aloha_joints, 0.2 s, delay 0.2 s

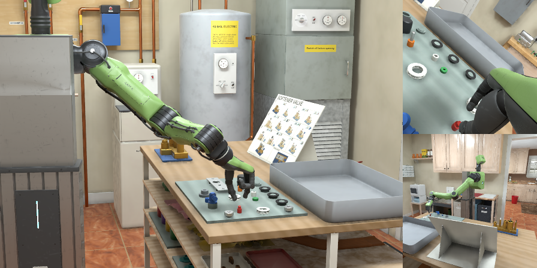R joints 157 135 63 -94 -89, -262 -623 885, 2 -6 -100, 35 -93 6, 10, tips 15 29 125, 15 65 125, 6 43 74, -10 40 66. Torso joints 743. Base. Camera -1992 -330 1401, 98 -10 -18, -10 -100 0
[2.732, 2.355, 1.104, -1.640, -1.560, 0.11, 0.015, 0.029, 0.125, 0.015, 0.065, 0.125, 0.006, 0.043, 0.074, -0.010, 0.040, 0.066, 0.743, 0.000, 0.000, 0.000]

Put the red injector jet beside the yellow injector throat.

[2.763, 2.367, 1.099, -1.566, -1.531, 0.11, 0.015, 0.029, 0.125, 0.015, 0.065, 0.125, 0.006, 0.043, 0.074, -0.010, 0.040, 0.067, 0.743, 0.000, 0.000, 0.000]
